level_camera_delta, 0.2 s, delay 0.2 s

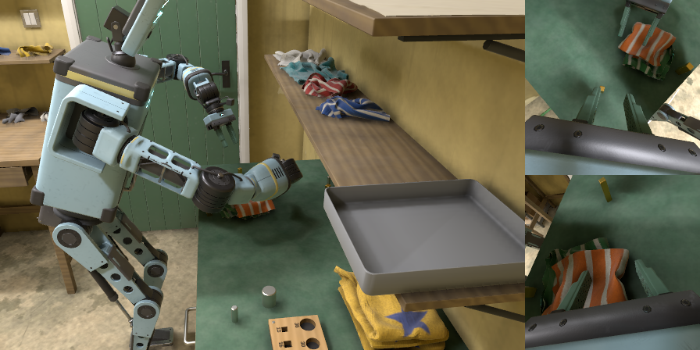R -5 766 1302, -43 71 57, 86 13 49, 71. L -124 648 1486, 41 81 -42, -72 0 -69, 38. Base. Camera 1600, 0 47 88, 100 0 0

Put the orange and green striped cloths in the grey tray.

R500505500 B500500500
